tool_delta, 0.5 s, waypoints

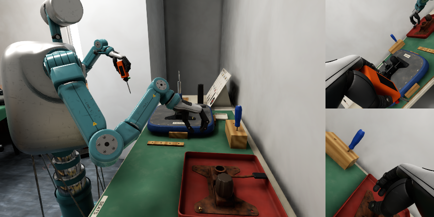R 118 321 681, 21 98 -1, 97 -21 -12, 21, tips 15 29 124, 24 65 125, 7 65 125. L -261 145 1226, 20 98 -6, -94 21 26, 36, tips 15 -22 124, 21 -72 126, 4 -73 125. Base. Camera 492, -2 32 95, 100 5 0

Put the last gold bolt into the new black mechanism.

R309471501512494527499t500500500i500501500m500499500 L500500499500500500485t503470490i499523493m500507498 B500500500
